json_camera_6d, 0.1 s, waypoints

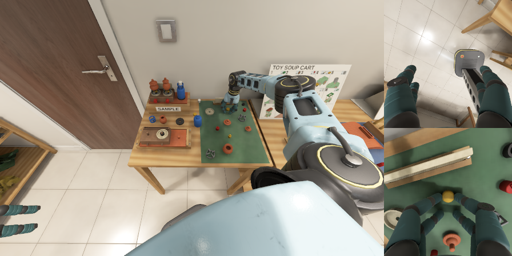R 228 -114 812, 0 60 80, 96 21 -16, 20, tips 19 -18 132, 19 19 132, -19 17 131, -19 -16 131. L -404 217 254, 0 61 79, 88 -37 29, 112, tips 19 66 131, 19 -66 131, -19 -66 131, -19 66 131. Base. Head -28 53. Camera 592, 0 -61 -80
{"right": {"position": [0.228, -0.114, 0.812], "rotation": [0.267, -0.771, 0.578, 0.964, 0.214, -0.161], "gripper": 0.020, "thumb": [0.019, -0.018, 0.132], "index": [0.019, 0.019, 0.132], "middle": [-0.019, 0.017, 0.131], "ring": [-0.019, -0.016, 0.131]}, "left": {"position": [-0.404, 0.217, 0.254], "rotation": [-0.472, -0.701, 0.535, 0.882, -0.375, 0.286], "gripper": 0.112, "thumb": [0.019, 0.066, 0.131], "index": [0.019, -0.066, 0.131], "middle": [-0.019, -0.066, 0.131], "ring": [-0.019, 0.066, 0.131]}, "base": [0.000, 0.000, 0.000], "head": [-0.491, 0.919]}

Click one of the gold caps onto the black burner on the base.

{"right": {"position": [0.220, -0.126, 0.788], "rotation": [0.263, -0.767, 0.586, 0.965, 0.209, -0.160], "gripper": 0.005, "thumb": [0.019, -0.013, 0.130], "index": [0.019, 0.013, 0.129], "middle": [-0.019, 0.012, 0.130], "ring": [-0.019, -0.012, 0.130]}, "left": {"position": [-0.404, 0.217, 0.254], "rotation": [-0.472, -0.701, 0.535, 0.882, -0.375, 0.287], "gripper": 0.112, "thumb": [0.019, 0.066, 0.131], "index": [0.019, -0.066, 0.131], "middle": [-0.019, -0.066, 0.131], "ring": [-0.019, 0.066, 0.131]}, "base": [0.000, 0.000, 0.000], "head": [-0.485, 0.910]}
